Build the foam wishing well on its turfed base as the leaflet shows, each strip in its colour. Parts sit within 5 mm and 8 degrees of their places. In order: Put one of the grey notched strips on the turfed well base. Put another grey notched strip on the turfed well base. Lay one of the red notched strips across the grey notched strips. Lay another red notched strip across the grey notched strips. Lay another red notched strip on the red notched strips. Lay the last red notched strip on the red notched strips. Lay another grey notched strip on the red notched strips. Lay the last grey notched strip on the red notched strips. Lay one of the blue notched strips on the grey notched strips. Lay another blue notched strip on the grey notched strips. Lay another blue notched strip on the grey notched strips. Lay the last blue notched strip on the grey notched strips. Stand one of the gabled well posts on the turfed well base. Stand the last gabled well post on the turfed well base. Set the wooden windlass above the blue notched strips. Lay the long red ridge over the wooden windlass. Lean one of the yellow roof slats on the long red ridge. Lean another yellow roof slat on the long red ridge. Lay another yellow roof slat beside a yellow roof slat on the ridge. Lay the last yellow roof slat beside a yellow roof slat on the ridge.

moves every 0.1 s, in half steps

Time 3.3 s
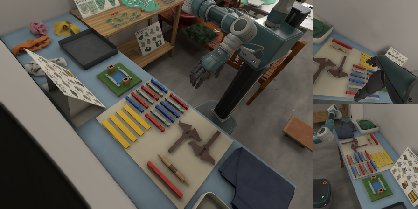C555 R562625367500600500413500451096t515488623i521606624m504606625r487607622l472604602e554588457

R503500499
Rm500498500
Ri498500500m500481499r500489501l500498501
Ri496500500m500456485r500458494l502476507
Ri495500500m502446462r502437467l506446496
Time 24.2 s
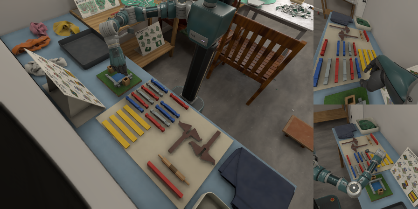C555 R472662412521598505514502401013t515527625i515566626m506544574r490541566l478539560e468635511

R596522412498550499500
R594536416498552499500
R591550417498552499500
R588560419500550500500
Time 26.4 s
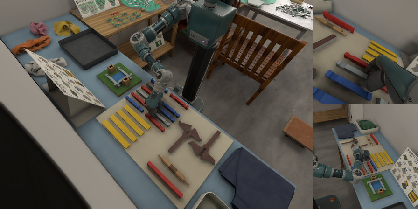C555 R512702372515598486431500427013t515527625i515566626m506544574r490541566l478539560e486656473

R502506501
hold
R503500499
hold
Rt500503500i501495500
Rt500506500i501493500
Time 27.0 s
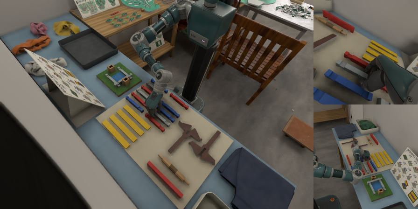C555 R512703372515598486431500427012t515528625i515565626m506544574r490541566l478539560e487657473

Ri501492500
Rt500505500i501493500
Rt500502499i501496498
R502500501m500500499r500500499l501500499
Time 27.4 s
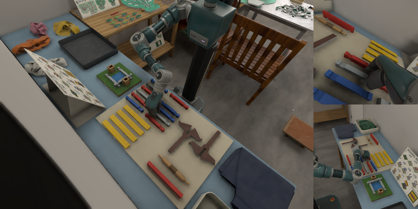C555 R512703372515598486431500427005t515531625i516559626m506544574r490541566l478539560e487657473

R502496501m500500498r500500498l501500498
R497478505500496500500
R490458513500488500500i500498500e475472515
R464448534500474500500
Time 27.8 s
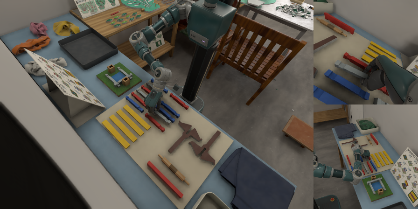C555 R511698373515598487434500425006t515531624i516559625m506544572r490541564l479539558e484654474

R440448558500462500500
R422454578500454500500
R415462584500450500500
R411468587498448499500e460456609
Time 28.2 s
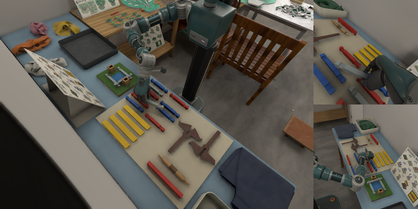C555 R496689388519598493460501408006t515531624i516559626m506544572r490541564l479539558e473646494

R411470587499448497500
R410474586501450498500
R411478587500450500500
R411482589500448500500
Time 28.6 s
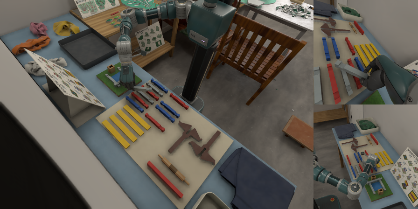C555 R477684407521598500496501400006t515531624i516559626m506544572r490541564l479539558e468639513

R411484589500448500500
R409486588500448500500
R411490589500448500500
R411494589501448498500
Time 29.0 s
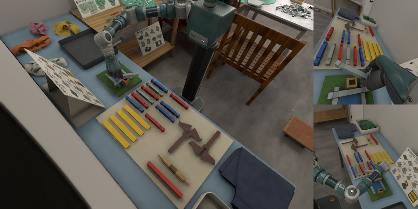C555 R457681426520598507533500406006t515531624i516559626m506544572r490541564l479539558e468639519

R413500588503448499500e497486474
R418510583502450501500e496486461
R426518574502456501500e497486450
R452528551502468501500e498498451
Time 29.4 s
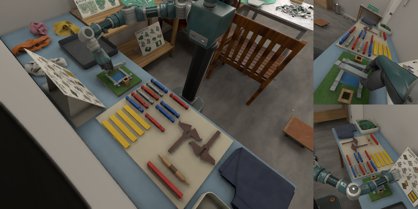C555 R439682444518598513563499422006t515531624i516559626m506544572r490541564l479539558e468636513

R477534527504480502500
R495526511504490502500
hold
hold
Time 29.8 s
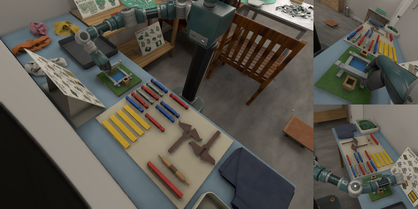C555 R436687447516597515570499429006t515531624i516559626m506544572r490541564l479539558e468637509

hold
hold
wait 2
R504504500504500502500
R507510499505500503500
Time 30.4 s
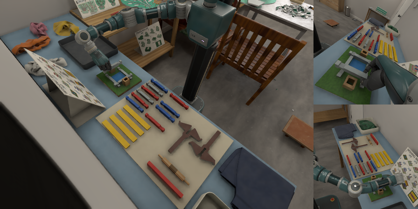C555 R436688447516597517570501429006t515531624i516559626m506544572r490541564l479539558e468637509

R507522499
R504530500
R502536501
R503534499
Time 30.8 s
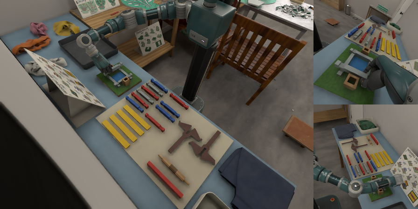C555 R436694447515597518570502429006t515531624i516559626m506544572r490541564l479539558e469639507

R504526500
R504518502
R504512502
R504510500
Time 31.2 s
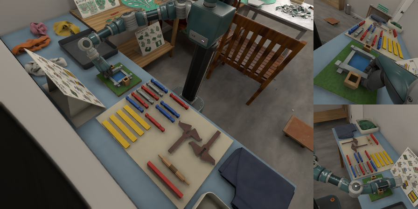C555 R436699447515597518570502429006t515531624i516559626m506544572r490541564l479539558e469642506

R504508500
R504508500
hold
hold
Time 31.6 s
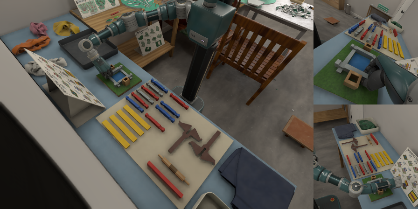C555 R436700447515597518570502429006t515531624i516559626m506544572r490541564l479539558e470642506

hold
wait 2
R502492501
R504484502
R504478502496502500500
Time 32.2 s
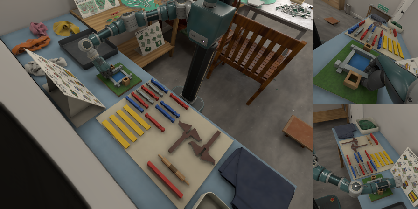C555 R436699447515597518570502429006t515531624i516559626m506544572r490541564l479539558e469642506

R504476502491502500500
R504488502
R504500500496500500500
hold
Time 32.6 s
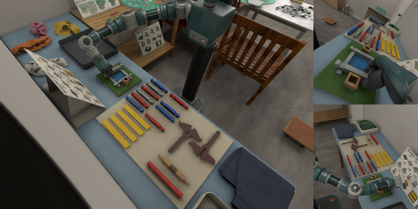C555 R436697447515598514569499428006t515531624i516559626m506544572r490541564l479539558e469642509

hold
hold
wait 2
R504500502501500498500
hold
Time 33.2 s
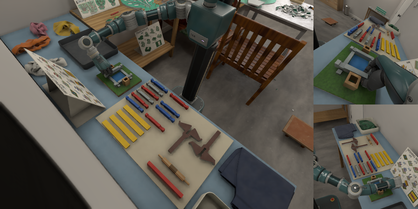C555 R436697447516598513569498428006t515531624i516559626m506544572r490541564l479539558e469642509

R503500499501500498500
R503502499
R504506500
R504510502
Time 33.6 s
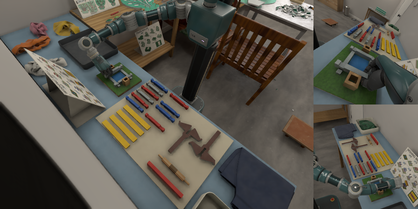C555 R436698447517598514569498428006t515531624i516559626m506544572r490541564l479539558e469642508

R504510500
R503510499
R503510499
R504508502
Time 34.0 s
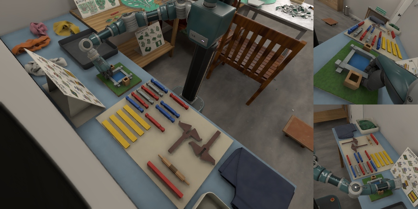C555 R436701447517598514569498428006t515531624i516559626m506544572r490541564l479539558e470643507

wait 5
Rt501501500i500499500
Rt500499500i500499500
Ri500501500
Rt500498500i500502500
Rt500498500i500503500
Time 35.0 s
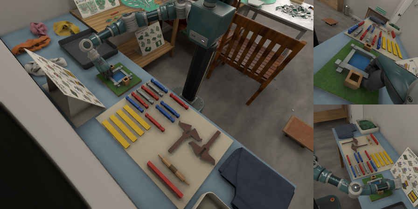C555 R436701447517598514569498428008t515529624i516561626m506544572r490541564l479539558e470644507

Rt500497500i500504500
Ri499505500m500500501r500500501l500500501
Rt500499500m500500502
Rr500500501l500500501
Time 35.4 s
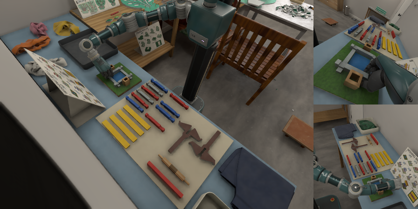C555 R436701447517598514569498428013t515527624i515566626m507544573r491541565l479539559e470644507

Rr500500501l500500501
R503482499502504501500
R504454500502508501500e492478516
R504420500500516500500e490466535
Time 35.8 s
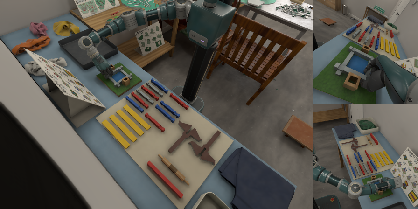C555 R436695447517598514566499425013t515527624i515566626m507544574r491541566l479539559e469642509

R506396501500528500500
R509380500500538500500
R515372496500544500500
R524370491500544500500
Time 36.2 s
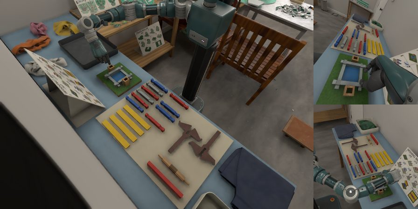C555 R438670446520598509543500410013t515527624i515566626m507544574r491541566l479539559e468634522

R535372487500544500500e500454548
R552386478500544500500
R575406466501544498500
R594446458501544498500
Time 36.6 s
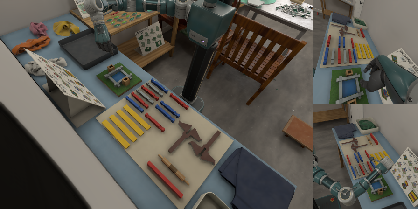C555 R450648440521598503512500401013t515527624i515566626m507544574r491541566l479539559e468626532

R607496450500546500500
R609540451498546499500
R603566453499544497500
R594582458499544497500
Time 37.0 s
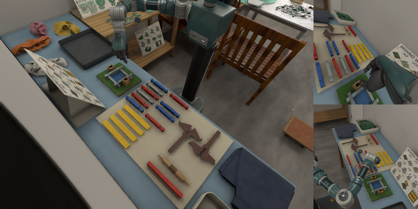C555 R472657430521598496480500402013t515527624i515566626m507544574r491541566l479539559e469627536

R589592460501544498500e499524484
R585598464501546498500e497532474
R578600465500546500500e497546459
R571602467500544500500e499556445
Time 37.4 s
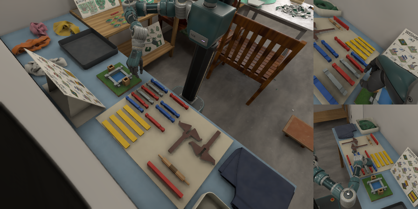C555 R488678422519598490450501414013t515527624i515566626m507544574r491541566l479539559e469634530

R563602469500542500500
R548590478500536500500
R530568487499524502500
R513542495499512502500
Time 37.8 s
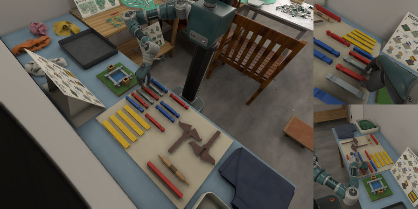C555 R497695418516598486432500427013t515527624i515566626m507544574r491541566l479539559e470646519

hold
R503504499
hold
hold
R502498501
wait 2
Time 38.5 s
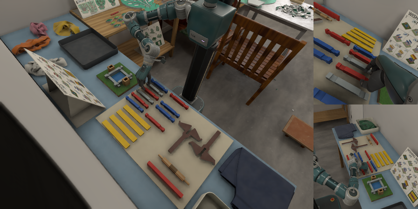C555 R497697418515598486431500427013t515527624i515566626m507544574r491541566l479539559e471648518

hold
R503506499
R503512499500502500500
R504520500
R504522500
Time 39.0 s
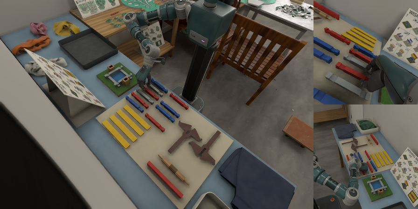C555 R497699418516598486431501428013t515527624i515566626m507544574r491541566l479539559e471649518

R503520499
R503514499
R502508501
hold
